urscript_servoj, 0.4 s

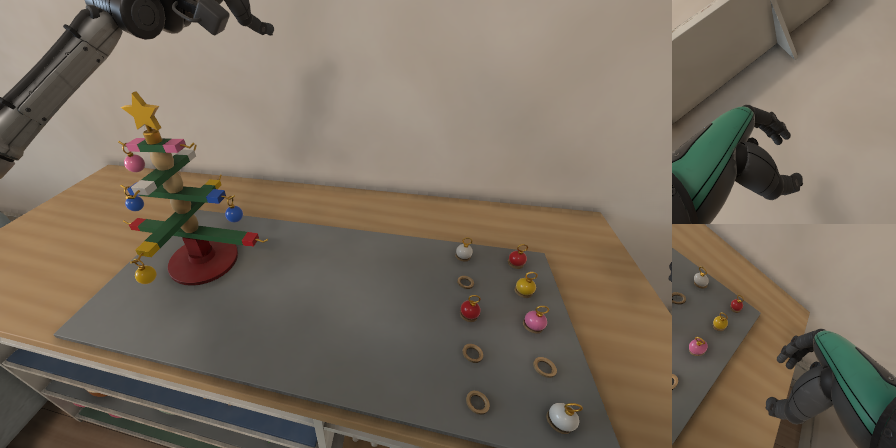R joints 56 82 -44 113 67 -63 33, 519 -359 185, 0 1 -100, 100 0 0, 48, tips 15 15 124, 24 78 126, 6 78 125, -10 40 66, -22 39 59. L joints 81 55 -44 90 62 -27 6, 705 263 492, 83 -21 -52, -46 28 -84, 48, tips 15 -15 125, 23 -78 126, 7 -78 126, -10 -40 66, -22 -38 59. Torso joints 221. Base. Head 14 30. Camera 155 22 523, 75 21 -62, 24 -97 -4
servoj([0.9823, 1.4254, -0.7730, 1.9736, 1.1748, -1.1040, 0.5736]) # right
rq_move(127) # right
set_thumb([0.015, 0.015, 0.124]) # right
set_index([0.024, 0.078, 0.126]) # right
set_middle([0.006, 0.078, 0.125]) # right
set_ring([-0.010, 0.040, 0.066]) # right
set_little([-0.022, 0.039, 0.059]) # right
servoj([1.4155, 0.9660, -0.7600, 1.5647, 1.0842, -0.4666, 0.1021]) # left
rq_move(127) # left
set_thumb([0.015, -0.015, 0.125]) # left
set_index([0.023, -0.078, 0.126]) # left
set_middle([0.007, -0.078, 0.126]) # left
set_ring([-0.010, -0.040, 0.066]) # left
set_little([-0.022, -0.038, 0.059]) # left
set_torso([0.221])
set_base([0.000, 0.000, 0.0000])
set_head([0.2498, 0.5215])

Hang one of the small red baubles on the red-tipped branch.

set_index([0.024, 0.079, 0.126]) # right
set_little([-0.021, 0.039, 0.059]) # right
servoj([1.4085, 0.8026, -0.8411, 1.5224, 1.1806, -0.5096, 0.0070]) # left
rq_move(126) # left
set_thumb([0.016, -0.015, 0.125]) # left
set_little([-0.021, -0.039, 0.059]) # left
set_head([0.2477, 0.5220])
